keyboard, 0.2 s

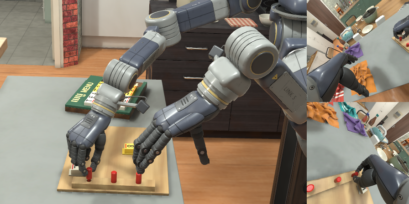R -122 662 1050, -1 100 -1, -66 -1 -75, 1, tips 15 35 124, 16 59 125, 6 44 73, -10 40 64, -21 39 58. L 58 468 786, 0 100 0, 99 0 14, 96, tips 15 12 123, 21 -106 124, 4 -106 125, -13 -107 122, -28 -104 102. Base. Camera 716, 2 41 91, 100 -5 0

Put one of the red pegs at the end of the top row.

R> r25 w6 e1 x1 middle 0 0 -2 ring 0 0 -2 little 0 1 -1
